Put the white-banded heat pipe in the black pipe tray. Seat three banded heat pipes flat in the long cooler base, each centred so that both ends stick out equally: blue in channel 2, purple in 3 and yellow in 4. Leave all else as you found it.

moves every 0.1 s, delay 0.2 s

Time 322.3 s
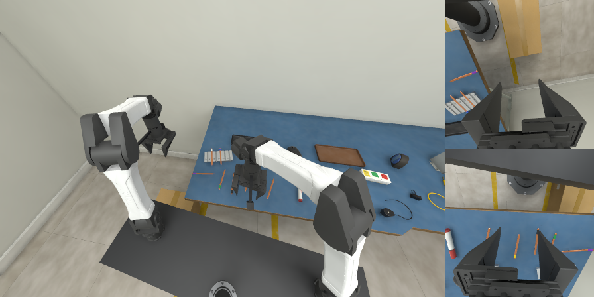C551 R522650309498600500403498526075 L423645358499600500404499527075

hold
R502498501501499501500 L503499502502498499500
R506494503503498501500 L509497504505496498492
R516491502504497501500 L521498508508493497500
R529490499505496501500 L536500511511489496491
R544487496505496500500 L552503513513487495500
R556485495 L567504515514487495491
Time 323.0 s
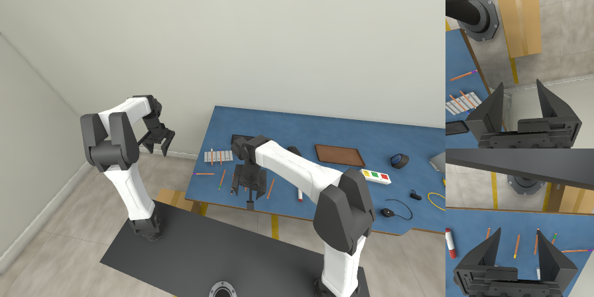C551 R523650309498600500403498525075 L424645359499600501403499526067

R562484494505496500500 L574506516515486495500
R565487492504496499500 L576508515515485496491
R566489487502495498500 L575512514514484497500
R566490482500495498500 L573517513512483498491
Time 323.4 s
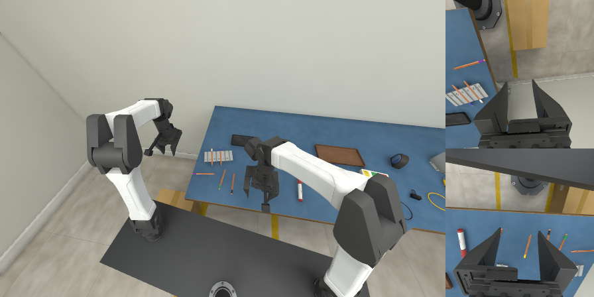C551 R536648306499600501403498525075 L438647361501600509402499519049

R563489481500496498500 L573519514512483499500
R558488482500497498500 L573520516513483499494
R546489486500498498500 L571525514513483499500
R533491489500499498500 L566533510512483500500
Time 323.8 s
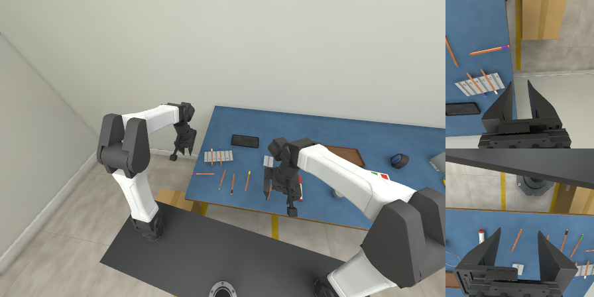C551 R554645303499600500403499526075 L460651363503598519401501511031

L554535507512484500500
R512497492 L540535503511486501500
L523531500
L510525498505492502500
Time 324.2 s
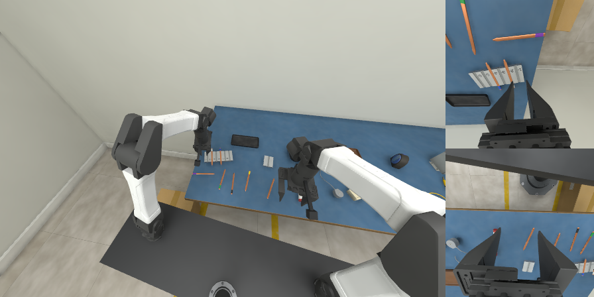C551 R564643301500600501404500527075 L480656365502596529400502502025

R506498493500499499500 L503518498
L500513499501496502500
hold
hold
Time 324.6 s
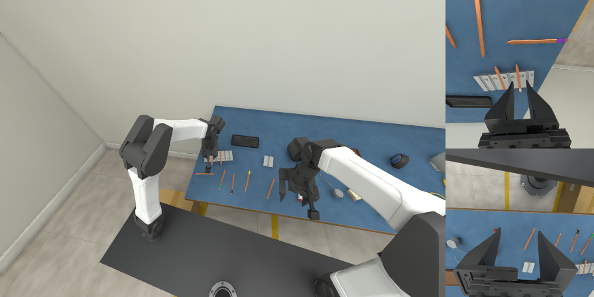C551 R565643301500600501403500526075 L486662364500594534400502495025

hold
R505497496 L502510498499500500500
L505511498499501499500
L506515499499502497500
L507520499499503497500
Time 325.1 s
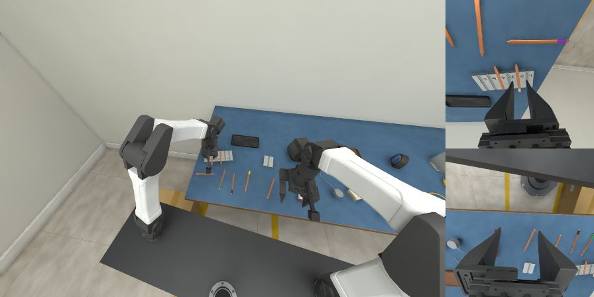C551 R565643300500600500403500526075 L486662365500594535400502493025

L506527499499504497500
L505532498
L504534497498504498500
L503534496
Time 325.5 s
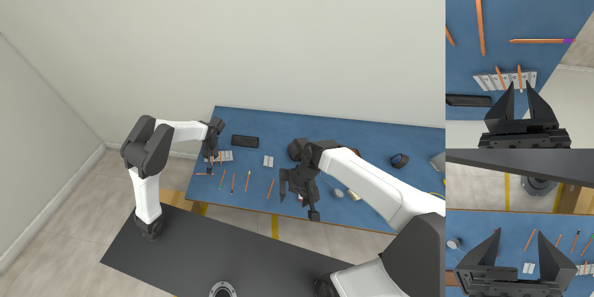C551 R565643300500600500403500526075 L487665365502593536400505494025

L502531495498503499500
L501527495498503500500
L500522495
L500517495
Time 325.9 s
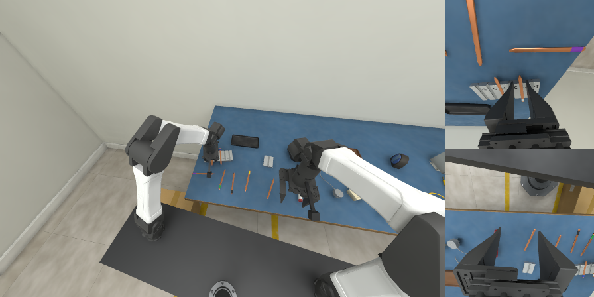C551 R565643300500600500403500526075 L487671365503594535400505495025

L500514495498502501500
hold
hold
hold
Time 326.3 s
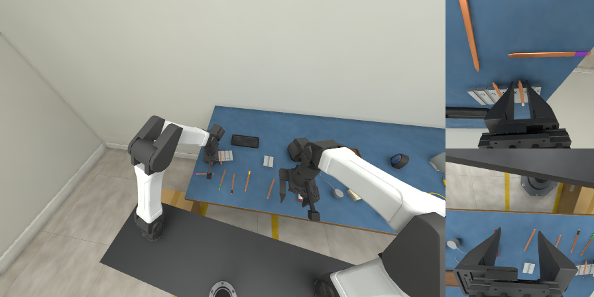C551 R565643300500600500403500526075 L487674364504594535400505496025

L500509496498502500481
hold
hold
hold
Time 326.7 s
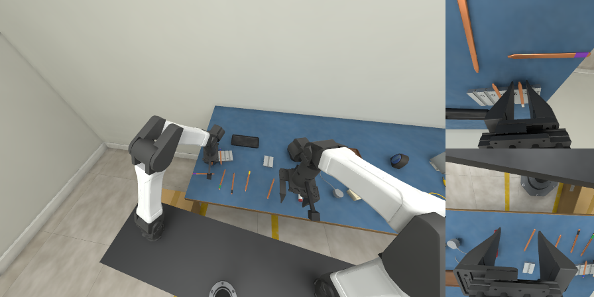C551 R565643300500600500403500526075 L487675364503594535400505496014

hold
L500508496498502500497
hold
hold
L502496499500502500500
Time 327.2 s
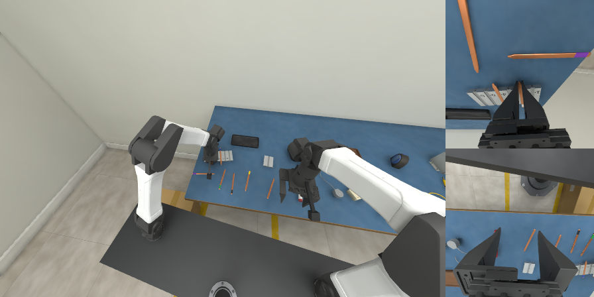C551 R565643300500600500403500526075 L487675364503594535400505496007

L503486501501502499500
L502479499500504500500
L501473497499506501500
L502464499499510504500
L505457504500515506500
L509461513501521508500
L513471519502526510500
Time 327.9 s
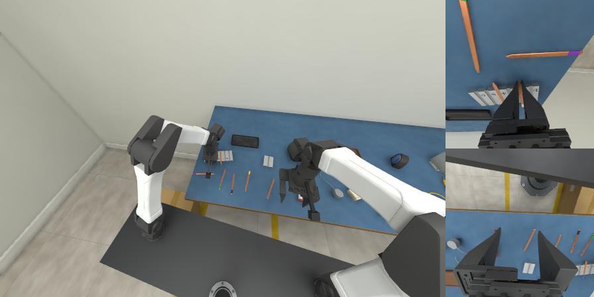C551 R565643300500600500403500526075 L487673363503594533400503498007

L515485522502530513500
L515501522500531515500
L514513520499532517500
L514515519499532517500
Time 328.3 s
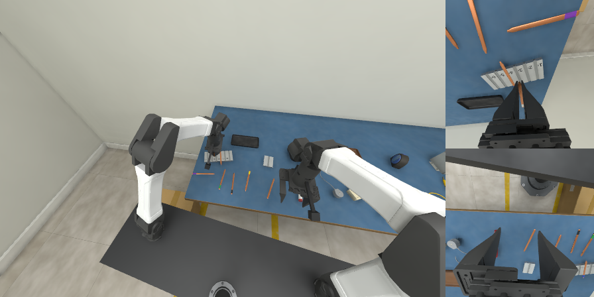C551 R565643300500600500403500526075 L492661370505593537402498518007

L515510520500532515500
L519503524503532513500
L521500527505532512500
L523501527505532512500
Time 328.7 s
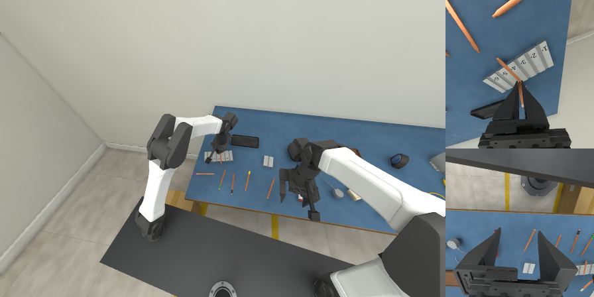C551 R565643300500600500403500526075 L497664376504593536410487543007

L525505526506533510500
L528507526506533509500
L530508526507534507500
L533506528508534506500
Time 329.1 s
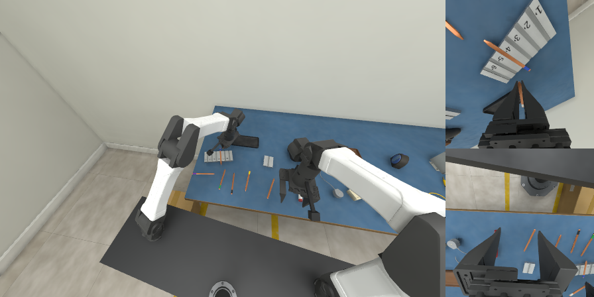C551 R565643300500600500403500526075 L504663385508591540425479563007

L534504529509534505500
L535502529510534504500
L535501528511534503500
L535502528511534503500
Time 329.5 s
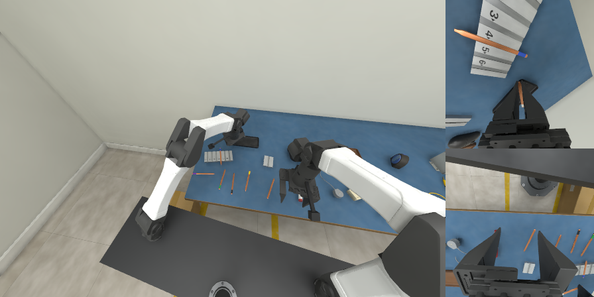C551 R565643300500600500403500526075 L510664391513589543446470578007

L533502530511534503500
L532503532512533502500
L530504533512532501500
L527508531512530501500
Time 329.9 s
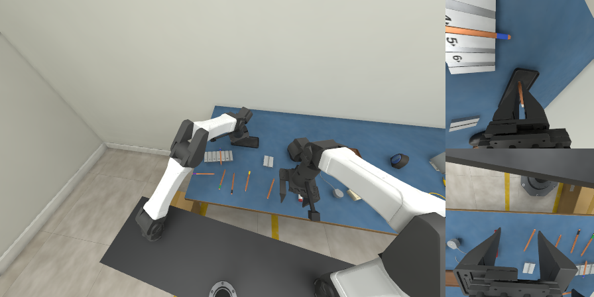C551 R565643300500600500403500526075 L517663398522586546469462587007

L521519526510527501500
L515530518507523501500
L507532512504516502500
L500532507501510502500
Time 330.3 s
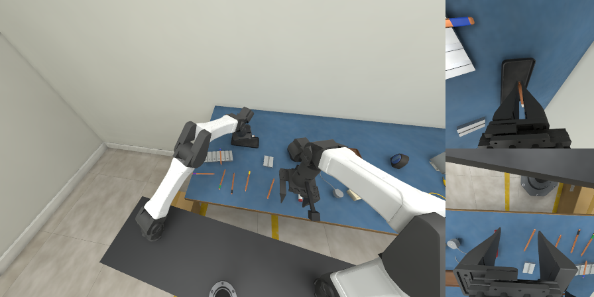C551 R565643300500600500403500526075 L522663404532582547488454588007

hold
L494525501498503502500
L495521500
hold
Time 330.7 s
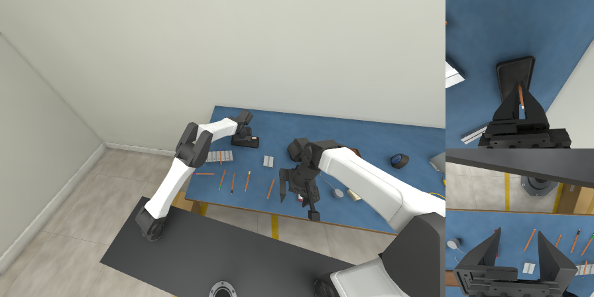C551 R565643300500600500403500526075 L525667407537581546499450587007

hold
L493518501499500503500
L490518501500499505500
L487521502500499506500
L484524503500499507500
L483528503500499507500
L483531503499498507500
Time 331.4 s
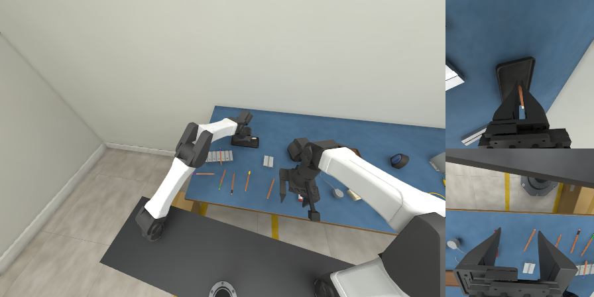C551 R565643300500600500403500526075 L525668407536581547500450587007

L484532503
L486531502
L488527501
L489522501499499504513
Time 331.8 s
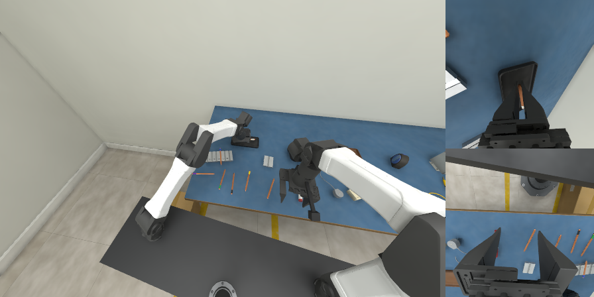C551 R565643300500600500403500526075 L523671408533582547501450587007

hold
L490521497
hold
hold
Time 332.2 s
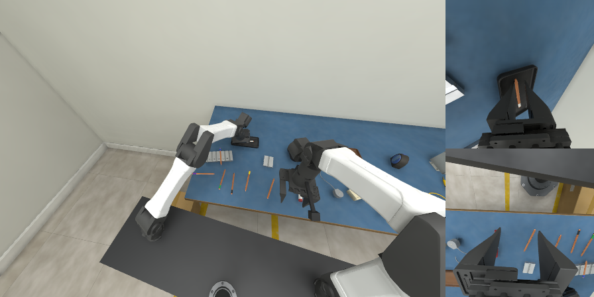C551 R565643300500600500403500526075 L522672409532581549500448586020

hold
R504496495500498501500 L495500500500500501500
R505496493500497502500 L498482503502500500500
R513496491500496502500 L496475501501498500500
R522496489500496502500 L493471499500495500500
R530495488 L490465493498489500500
R534494489500498502500 L487459487495483501500
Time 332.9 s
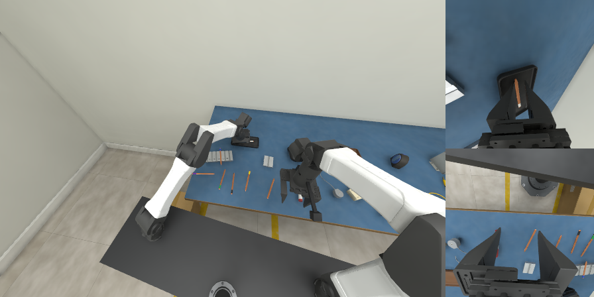C551 R566643299500600500403500525075 L522671409532581549500448586020

R528494490500499502500 L485463483493477501500
R519495491500499502500 L485469483492473501500
R509496491500499502500 L485480482491470501500
L484493480490469502500
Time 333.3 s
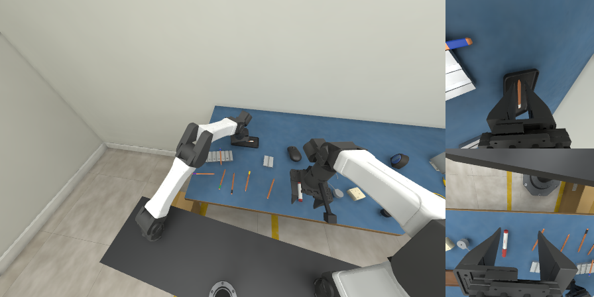C551 R575642298500600501403499526075 L519669406526584547494453588020

L481504481489469502500
L477516482487468503500
L473525479484468503500
L471525478484467503503
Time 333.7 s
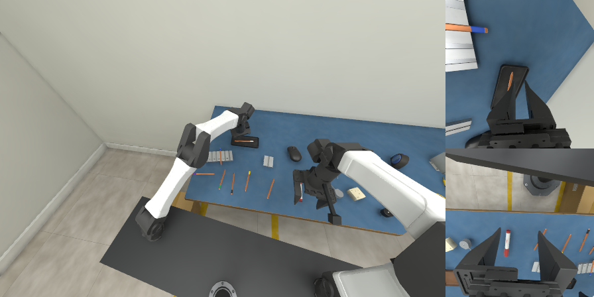C551 R577642298499600501403499526075 L517659404518585549469458585020

L472523477484468502500
L473518479486468501500
L475509484489468498500
L478501487491468495500
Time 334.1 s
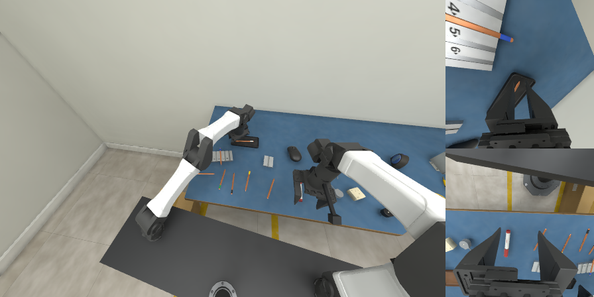C551 R577642298499600501403499526075 L514663401508590542448467579023

L480495487492468493500
L483492488492469491500
L486493489492469491500
L488494489492469490500
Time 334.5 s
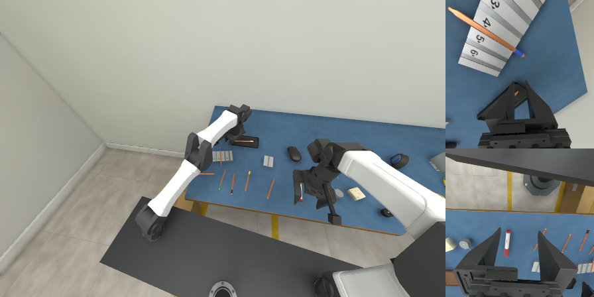C551 R577642298499600501403499526075 L509662398503593538428476565023

L489499490492469490500
L491504492493469489500
L493509494493470488500
L497503500497470486500
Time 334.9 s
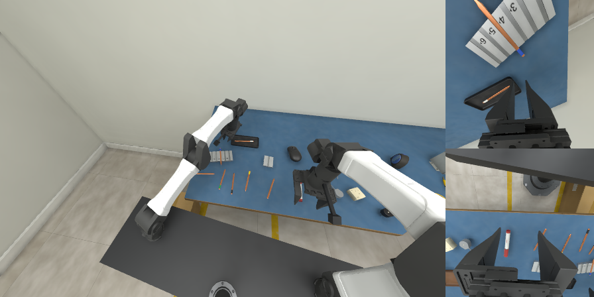C551 R577642298499600501403499526075 L507657397502593536412485546023

L500490506502470483500
L503477513507470481500
L502473514510471481500
L499479512509473482500
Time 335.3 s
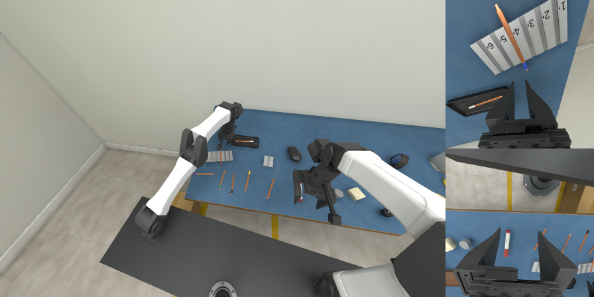C551 R577642298499600501403499526075 L502667392498597524403492524023

L495491507507477485500
L493501502504481489500
L493504501503486492500
L495502501502491494500
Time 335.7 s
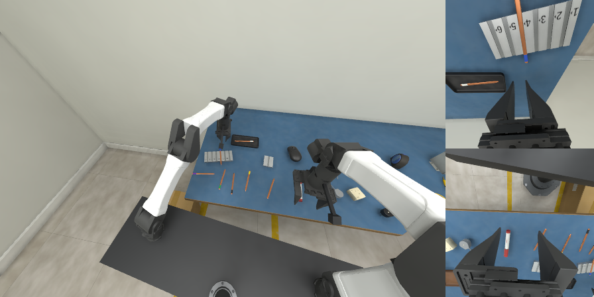C551 R577642298499600501403499526075 L500664392502596528400501502023

L498497501
hold
hold
hold
